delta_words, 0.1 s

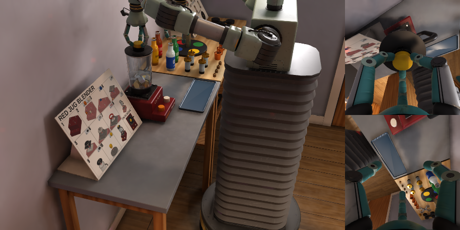R 33 755 1800, 0 100 0, -31 0 95, 101, tips 0 -58 147, 51 29 146, -51 29 147. L -154 726 1658, -1 100 1, 23 -1 97, 39, tips 0 27 146, 23 -14 146, -24 -14 146. Base. Camera 1084, 0 56 83, 100 0 0

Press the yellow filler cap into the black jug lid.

R right 0 close 1t500500500i500500500m500500500 L right 1 down 10 close 15t500475488i470518482m531519481 B500500500
